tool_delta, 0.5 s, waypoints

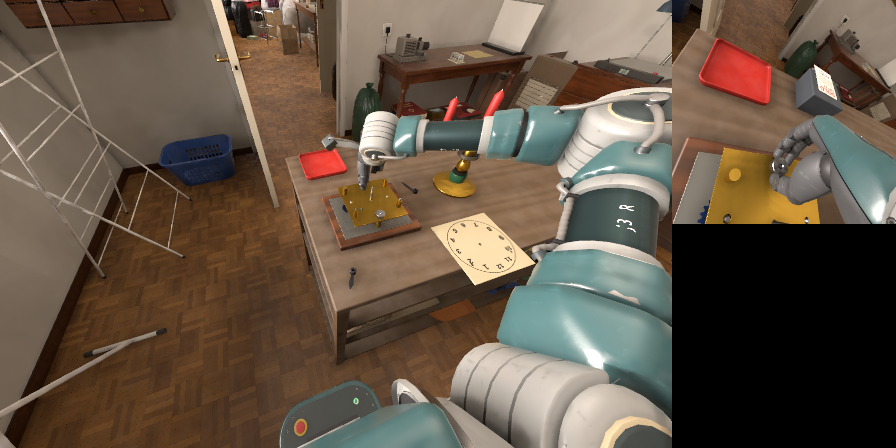R 78 424 511, 0 100 -1, 9 1 100, 16, tips 15 30 124, 24 62 126, 5 61 126, -10 42 56, -22 42 51. Base. Head -20 50. Camera 1353, 0 77 64, 100 0 0

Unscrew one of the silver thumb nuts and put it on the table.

R500499498499500439499t500499500i500501500m500501500r500499500l500500500 B500500500
